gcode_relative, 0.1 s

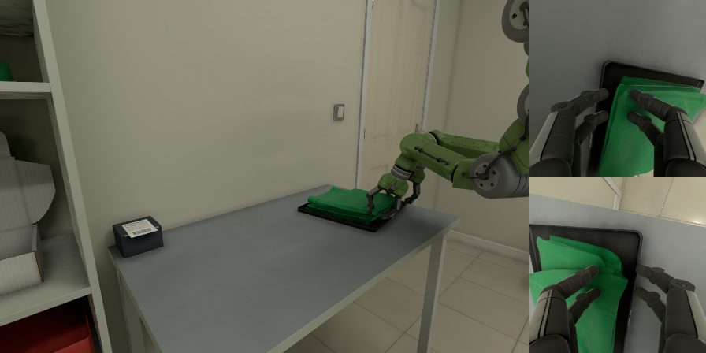R 451 -230 859, 39 -3 -92, -91 -15 -38, 52, tips 19 -34 147, 18 34 146, -18 34 146, -18 -34 146. L 441 -6 861, 38 5 -92, 90 22 38, 29, tips 19 24 146, 18 -21 145, -18 -22 146, -18 22 145. Base. Camera 69 939 1232, 68 -69 -24, -71 -70 -2

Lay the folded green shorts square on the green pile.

T1 G91 G1 X-3.0 Y0.0 Z3.6 A0.1 B0.5 C0.0 S52.6
T2 G91 G1 X-2.6 Y-0.3 Z4.0 A0.1 B0.5 C0.0 S46.4
T2 M100 (thumb) 0.0 6.9 0.0
T2 M100 (index) 0.0 -6.2 0.2
T2 M100 (middle) 0.0 -5.7 0.4
T2 M100 (ring) 0.0 5.6 0.3
